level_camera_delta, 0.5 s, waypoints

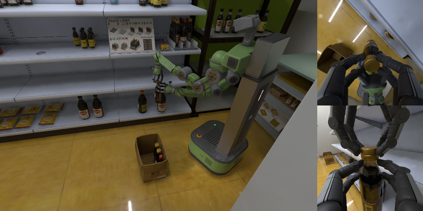R 22 869 1467, -89 1 46, 46 0 89, 25, tips 18 -19 144, 18 21 145, -18 34 146, -18 -30 146. L 14 818 1468, 1 100 0, 58 -1 81, 24, tips 19 23 145, 18 -18 144, -18 -18 144, -18 26 145. Base. Camera 1489, 2 60 80, 100 -3 0

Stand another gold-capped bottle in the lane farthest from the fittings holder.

R500495499501500501485t500527486i500457474m500449476r500551473 L501469499500500500499t500499500i500500500m500500500r500499500 B500500500
